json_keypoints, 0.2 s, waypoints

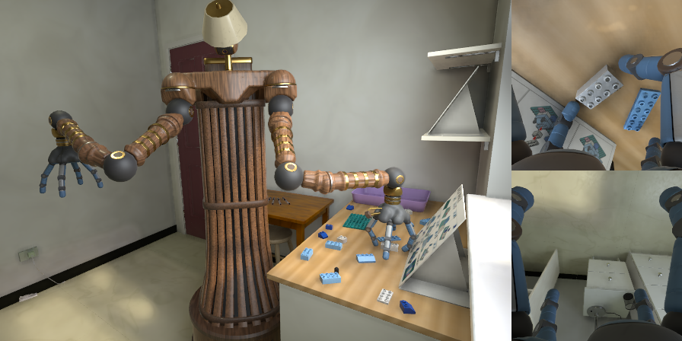R 230 -701 286, 0 0 -100, 98 17 0, 195, tips 0 -110 179, 109 0 179, 0 109 179, -109 0 179. L 455 614 20, 0 0 -100, -58 -81 0, 85, tips 0 52 179, 146 0 158, 0 -52 179, -146 0 158. Base. Camera 1487 -11 566, -98 8 -20, 9 100 -4
{"right": {"points": [229.9, -701.2, 405.9, 123.8, -719.9, 286.0, 335.9, -682.5, 285.9], "thumb": [0.0, -109.6, 178.9], "index": [109.4, 0.0, 179.0], "middle": [0.0, 109.4, 179.0], "ring": [-109.4, 0.0, 179.0]}, "left": {"points": [455.0, 613.8, 139.5, 424.5, 571.0, 19.5, 485.7, 656.6, 19.6], "thumb": [0.0, 52.4, 178.5], "index": [145.8, 0.0, 157.8], "middle": [0.1, -52.5, 178.8], "ring": [-146.0, 0.0, 157.6]}, "base": [0.0, 0.0, 0.000]}

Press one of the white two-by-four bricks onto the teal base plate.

{"right": {"points": [229.8, -701.4, 406.0, 123.8, -720.0, 286.0, 335.9, -682.6, 285.9]}, "left": {"points": [455.2, 614.0, 140.0, 427.3, 574.7, 20.0, 483.4, 653.2, 20.0], "thumb": [0.0, 48.4, 178.5], "index": [145.9, 0.0, 157.9], "middle": [0.1, -47.5, 178.8], "ring": [-146.2, 0.0, 157.7]}, "base": [0.1, -0.1, 0.000]}
